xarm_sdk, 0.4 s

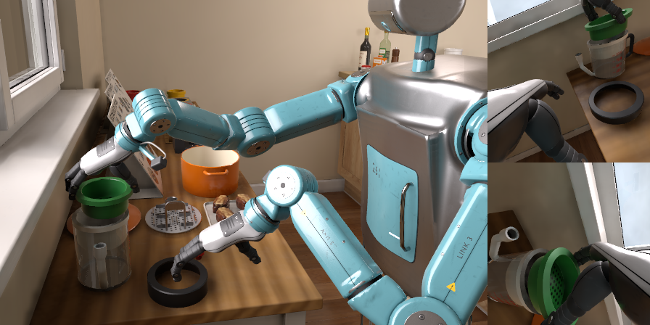R 720 -147 917, 3 -48 -88, 100 6 0, 96, tips 15 -17 120, 21 108 122, 4 107 126. L 512 52 831, 3 -35 -93, -99 -10 1, 96, tips 15 28 114, 21 -121 114, 4 -121 116. Base. Camera 626 791 1269, -20 -93 -30, -98 21 2
right.set_servo_cartesian([720.0, -146.7, 917.0, -180.0, 28.5, 93.5])
right.set_gripper_position(850)
right.move_thumb(15.4, -17.4, 120.5)
right.move_index(21.0, 108.1, 121.9)
right.move_middle(4.2, 107.4, 125.6)
left.set_servo_cartesian([512.4, 52.3, 830.5, 179.5, -20.8, -83.8])
left.set_gripper_position(850)
left.move_thumb(15.2, 27.6, 114.1)
left.move_index(20.8, -121.3, 114.3)
left.move_middle(4.4, -121.4, 115.7)
base.move(0.0, 0.0, 0.0)

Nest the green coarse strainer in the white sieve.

right.set_servo_cartesian([730.5, -146.8, 906.5, -179.6, 27.2, 93.7])
right.set_gripper_position(844)
right.move_thumb(13.9, -4.1, 123.6)
right.move_index(20.2, 95.3, 125.1)
right.move_middle(4.3, 92.3, 127.2)
left.set_servo_cartesian([512.2, 52.4, 830.3, 179.5, -20.8, -83.8])
left.move_thumb(14.7, 27.2, 113.5)
left.move_index(20.8, -121.2, 114.3)
left.move_middle(4.5, -122.1, 115.0)
base.move(0.0, -0.2, 0.0)
